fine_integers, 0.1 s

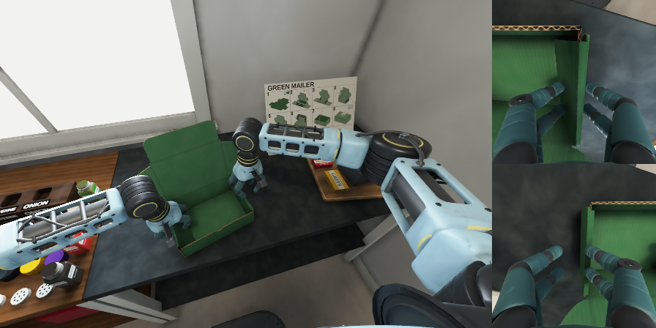R 489 -120 94, 0 1 -100, -25 97 1, 30, tips 18 -23 131, 19 23 130, -19 24 131, -19 -23 131. L 433 119 59, 16 -7 -98, -24 96 -11, 25, tips 19 21 131, 19 -20 130, -19 -19 130, -19 21 131. Base. Head -15 47. Camera 128 -20 613, 66 -18 -73, -26 -97 0
48851,-12035,9413,4028,-31130,-202,2972,1846,-2320,13054,1857,2271,13038,-1857,2391,13098,-1857,-2343,13082,43332,11889,5925,-3823,29588,-1387,2517,1866,2129,13091,1857,-2008,13037,-1857,-1934,13033,-1857,2073,13054,0,0,0,-2609,8202

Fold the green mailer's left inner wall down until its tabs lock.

48882,-12124,8590,4041,-31210,45,3634,1845,-2384,13046,1857,2971,13438,-1857,2287,13111,-1857,-2333,13088,43604,12152,5210,-3585,27815,449,2687,1865,2199,13038,1857,-2049,13011,-1857,-2095,13028,-1857,2043,13037,-5,6,3,-2604,8202
